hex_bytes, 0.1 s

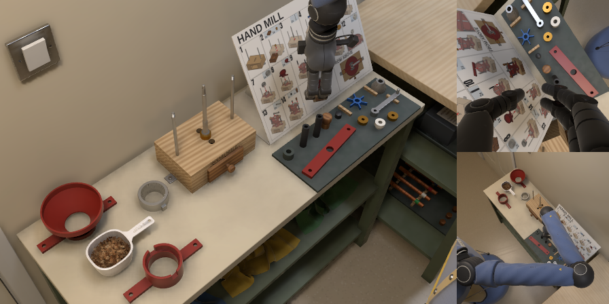R 211 943 987, 3 98 18, 7 18 -98, 30, tips 0 -27 176, 15 26 178, -15 25 178. Base. Camera 1095, 0 78 63, 100 0 0

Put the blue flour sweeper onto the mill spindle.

8F97E28E482783188ECD4800800800800800800800800800800800800
